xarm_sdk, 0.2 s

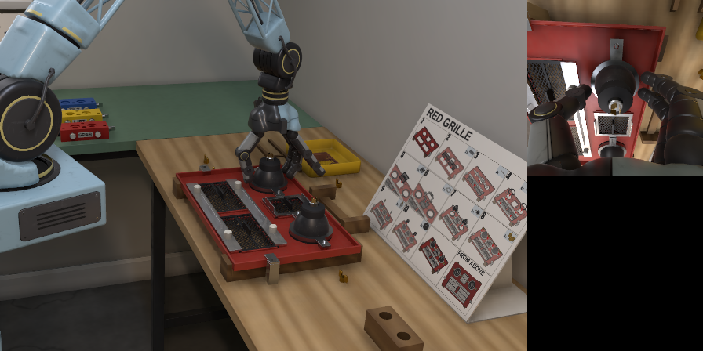R 694 68 38, 1 -1 -100, 95 -31 1, 82, tips 0 -54 176, 30 51 178, 0 51 178, -30 115 165. Camera -332 -1118 728, 59 70 -41, 78 -62 6
arm.set_servo_cartesian([694.1, 68.4, 37.7, 179.4, 0.4, 71.7])
arm.set_gripper_position(455)
arm.move_thumb(0.0, -53.8, 175.6)
arm.move_index(30.3, 50.9, 177.9)
arm.move_middle(0.0, 51.1, 178.1)
arm.move_ring(-30.3, 115.4, 164.9)

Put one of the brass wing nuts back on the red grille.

arm.set_gripper_position(446)
arm.move_thumb(0.0, -53.2, 175.6)
arm.move_index(30.3, 50.0, 177.8)
arm.move_middle(0.0, 50.9, 178.1)
arm.move_ring(-30.3, 120.4, 160.9)
